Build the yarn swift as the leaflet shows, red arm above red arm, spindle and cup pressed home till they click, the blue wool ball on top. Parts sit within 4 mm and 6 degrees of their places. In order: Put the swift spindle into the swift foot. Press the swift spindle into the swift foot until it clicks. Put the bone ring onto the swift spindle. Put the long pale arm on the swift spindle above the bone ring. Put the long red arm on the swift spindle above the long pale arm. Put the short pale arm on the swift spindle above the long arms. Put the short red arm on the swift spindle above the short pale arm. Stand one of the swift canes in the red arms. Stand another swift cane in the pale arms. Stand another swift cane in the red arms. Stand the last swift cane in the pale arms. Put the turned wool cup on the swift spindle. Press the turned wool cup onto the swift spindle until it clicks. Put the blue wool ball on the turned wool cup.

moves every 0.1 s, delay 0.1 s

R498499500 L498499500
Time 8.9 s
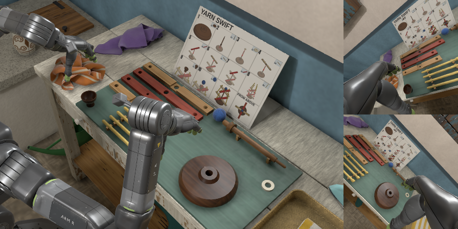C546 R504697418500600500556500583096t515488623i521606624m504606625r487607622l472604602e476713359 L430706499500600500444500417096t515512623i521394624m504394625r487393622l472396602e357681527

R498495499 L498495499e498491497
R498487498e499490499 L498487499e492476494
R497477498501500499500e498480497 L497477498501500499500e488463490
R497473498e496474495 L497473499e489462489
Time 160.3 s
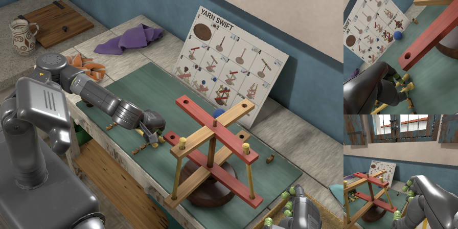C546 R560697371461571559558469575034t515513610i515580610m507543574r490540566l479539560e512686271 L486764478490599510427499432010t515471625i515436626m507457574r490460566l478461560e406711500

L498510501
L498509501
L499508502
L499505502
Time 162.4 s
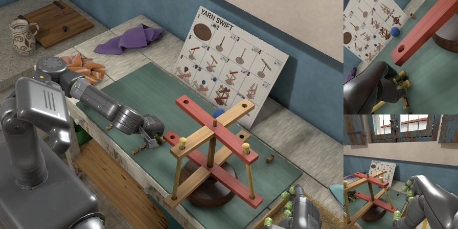C546 R560697371461571559558469575034t515513610i515580610m507543574r490540566l479539560e512686271 L486770479490599510427500432000t515464625i517442625m507456568r490460560l479461554e405714500

hold
Lm500500497l500499498
Lr499499498
hold
L500500501m500499498r500499499l500499499
hold
Lm500499499r500498499
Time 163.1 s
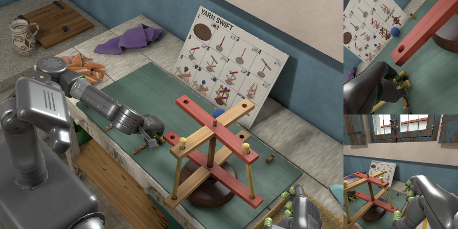C546 R560697371461571559558469575034t515513610i515580610m507543574r490540566l479539560e512686271 L486770479490599510427500432000t515464625i517442625m507456564r490459557l478459552e406714500

L499495501499500498500
L498486503496500495500
L496475506492500492500e476489505
L493467507488500489500e465485506
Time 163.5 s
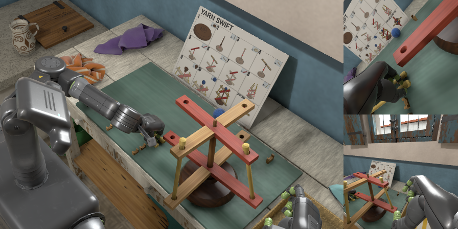C546 R560697371461571559558469575034t515513610i515580610m507543574r490540566l479539560e512686271 L486768479493599508427501432000t515463625i517442625m507455563r490457556l478458551e403713500

L492460508485500487500
L491456508484501486500
L494451507485501487500
L497446504486502490500
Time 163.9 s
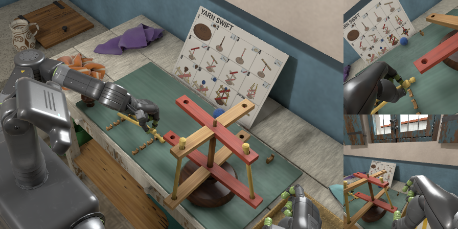C546 R560697371461571559558469575034t515513610i515580610m507543574r490540566l479539560e512686271 L484753481510599489427500432000t515463625i517442625m507455563r490457556l478458551e388708502

L501442502487503492500e485480499
L502440501488504494500t503484495
L502441500489504494500
L502442500490504494500
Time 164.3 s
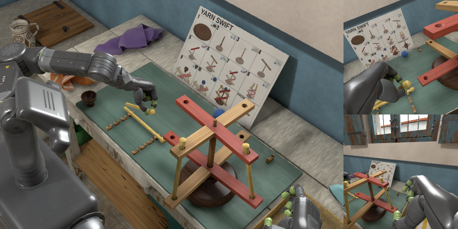C546 R560697371461571559558469575034t515513610i515580610m507543574r490540566l479539560e512686271 L484730481522593471424497435000t514463625i517442625m507455563r490457556l478458551e380700502

L503441500489504494500
L503441500489504495500
L502441500489504495500e508483500
L502442500490503494500
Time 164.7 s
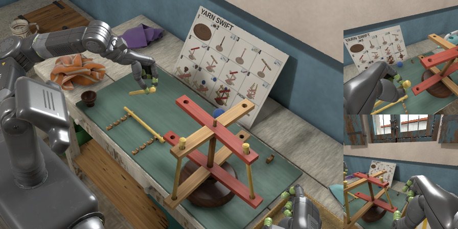C546 R560697371461571559558469575034t515513610i515580610m507543574r490540566l479539560e512686271 L486706480527586456421494439000t515463625i517442625m507455563r490457556l478458551e382695502

L502442500490503494500
L503442500489504494500
L503441499489504494500t504484494
L503442499489504494500e517482498
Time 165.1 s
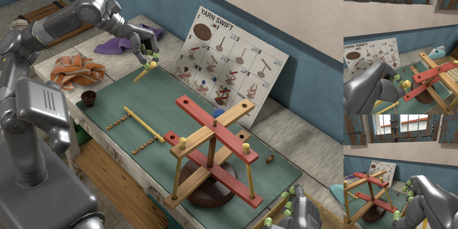C546 R560697371461571559558469575034t515513610i515580610m507543574r490540566l479539560e512686271 L487682479531576443417493445000t515463625i517442625m507455563r490457556l478458551e386689502

L505443498489503494500e519480496
L509444495488504494500e524481495
L519454488488504493500e528487495
L531470479487504492500e530493495
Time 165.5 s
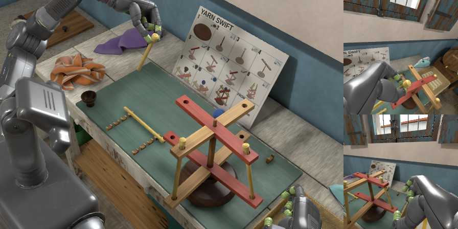C546 R560697371461571559558469575034t515513610i515580610m507543574r490540566l479539560e512686271 L490658478534564431414492450000t516463625i517442625m507455563r490457556l478458551e395681500

L541488472487503492500
L546500468487502493500
L547505467488502493500
L546509467489501493500
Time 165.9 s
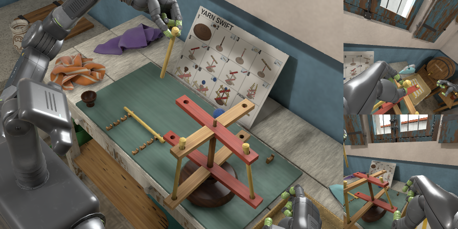C546 R560697371461571559558469575034t515513610i515580610m507543574r490540566l479539560e512687271 L505650467536547419410492456000t516463625i517442625m507455563r490457556l478458551e408680498

L536508473492501494500
L517503487496500497500
hold
L497499501
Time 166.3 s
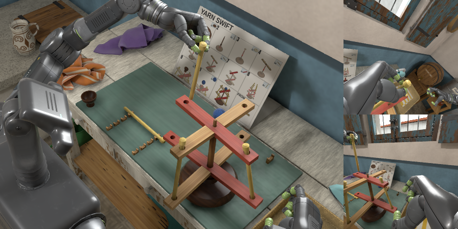C546 R561697371461571559558469575034t515513610i515580610m507543574r490540566l479539560e512686271 L520653456537535414409494459000t516463625i517442625m507455563r490457556l478458551e419685497

hold
L498501500
L498505501500499502500
L496510502500499504500
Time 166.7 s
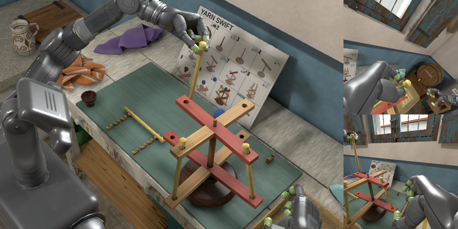C546 R560697371461571559558469575034t515513610i515580610m507543574r490540566l479539560e512686271 L520653456537535414409494458000t516463625i517442625m507455563r490457556l478458551e418685497

L495511503
L496510503
L497509503e495502502
L497508502501500500500
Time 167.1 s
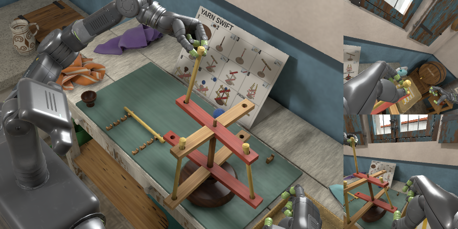C546 R560697371461571559558469575034t515513610i515580610m507543574r490540566l479539560e512686271 L519657457537536414410491457000t516463625i517442625m507455563r490457556l478458551e417687498

L497505501
hold
hold
hold
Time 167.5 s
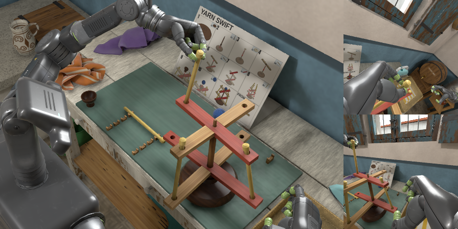C546 R560697371461571559558469575034t515513610i515580610m507543574r490540566l479539560e512686271 L519660457537537415410491457000t516463625i517442625m507455563r490457556l478458551e415687498

hold
hold
L498498500
hold
hold
L498499501
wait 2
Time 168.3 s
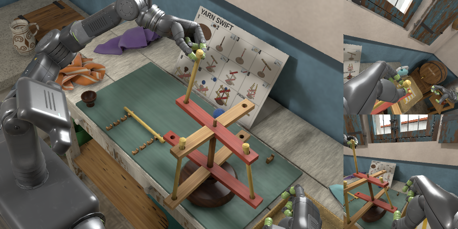C546 R560697371461571559558469575034t515513610i515580610m507543574r490540566l479539560e512686271 L518659458537537415410491457000t516463625i517442625m507455563r490457556l478458551e415687498

L497512502
L495525504499500501500
L493532505
L492531504
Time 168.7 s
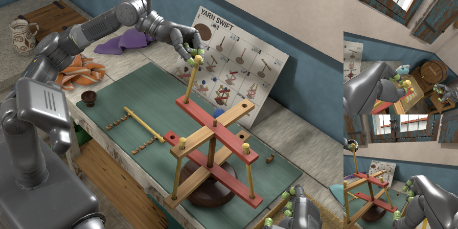C546 R560697371461571559558469575034t515513610i515580610m507543574r490540566l479539560e512686271 L517666458537536414410490457000t516463625i517442625m507455563r490457556l478458551e413690499

L492531503500500501500
L492532503
L492530503499500501500
L491532503
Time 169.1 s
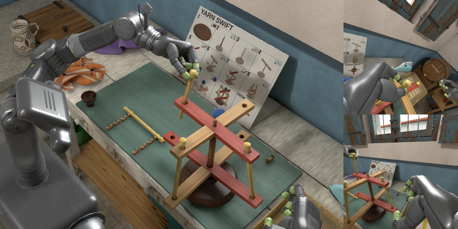C546 R560697371461571559558469575034t515513610i515580610m507543574r490540566l479539560e512686271 L515679460537537414410489457000t516463625i517442625m507455563r490457556l478458551e408698501

L492531504e484516502
L492531504e486516501
L493531505499500500500e485515501
L494530505e487517500
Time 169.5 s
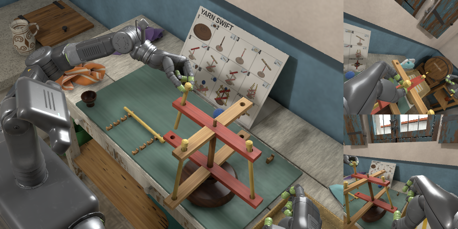C546 R560697371461571559558469575034t515513610i515580610m507543574r490540566l479539560e512686271 L512692461536536414410488457000t516463625i517442625m507455563r490457556l478458551e402705502

L496519504
hold
hold
hold
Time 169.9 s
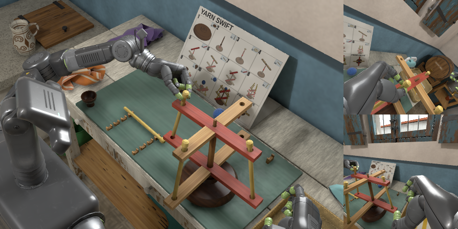C546 R560697371461571559558469575034t515513610i515580610m507543574r490540566l479539560e512686271 L511699462536535414410488457000t516463625i517442625m507455563r490457556l478458551e398710501

L498505501
L497510502501500499500
L496512502
L497509502
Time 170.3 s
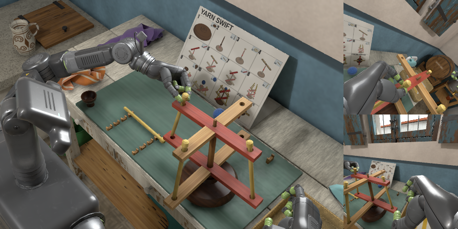C546 R560697371461571559558469575034t515513610i515580610m507543574r490540566l479539560e512686271 L510701462537536414410489457000t516463625i517442625m507455563r490457556l478458551e398711501

L498506502
L499502501
hold
hold
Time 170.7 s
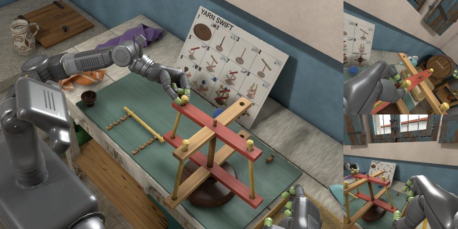C546 R560697371461571559558469575034t515513610i515580610m507543574r490540566l479539560e512686271 L510704462537536414410489457000t516463625i517442625m507455563r490457556l478458551e397713501

L496500497500498501500
L492501493499496501500
L488501488498494501500
L486501484497493501500
